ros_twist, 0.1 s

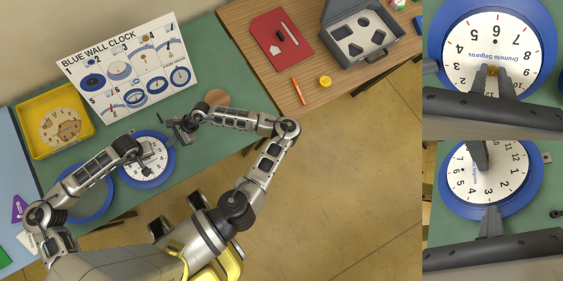R 384 -173 29, 6 71 -70, 100 -7 1, 0. L 392 -61 40, 0 0 -100, 23 97 0, 21. Base. Camera 114 -180 961, 19 -14 -97, -58 -81 0

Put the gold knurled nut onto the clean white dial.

right_twist: {linear: {x: 0.000, y: 0.000, z: 0.000}, angular: {x: 0.00, y: 0.00, z: 0.00}}
right_gripper: {position: 0.000}
left_twist: {linear: {x: -0.003, y: -0.002, z: -0.005}, angular: {x: 0.01, y: -0.01, z: -2.11}}
left_gripper: {position: 0.000}
cmd_vel: {linear: {x: 0.000, y: 0.000}, angular: {z: 0.00}}
